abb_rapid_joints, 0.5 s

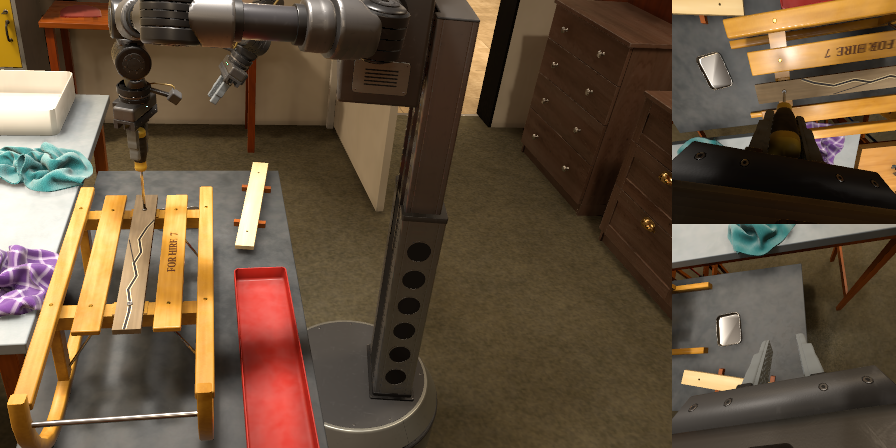R joints 81 65 -123 122 -18 -38 -77, 479 -340 996, 55 17 -82, 30 -95 1, 34. L joints 96 22 -110 90 -72 5 146, 556 191 1074, 0 0 -100, 20 98 0, 29. Torso joints 915. Base. Camera 179 1481 1744, -5 -84 -54, -100 0 8
T_ROB_R: MoveAbsJ [81.2,64.5,-122.8,121.6,-18.1,-38.2,-76.6], vmax, fine, tool0;
T_ROB_R: g_MoveTo 34.3;
T_ROB_L: MoveAbsJ [96.1,22.3,-110.3,90.0,-72.2,5.5,146.2], vmax, fine, tool0;
T_ROB_L: g_MoveTo 28.8;
Set_torso [915.4];
Set_base [0.0,0.0,0.0];

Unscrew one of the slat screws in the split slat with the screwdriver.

T_ROB_R: MoveAbsJ [81.2,64.6,-122.8,121.6,-18.0,-38.2,-76.7], vmax, fine, tool0;
T_ROB_L: MoveAbsJ [97.5,22.2,-111.3,90.8,-71.6,6.5,133.1], vmax, fine, tool0;
T_ROB_L: g_MoveTo 0.2;
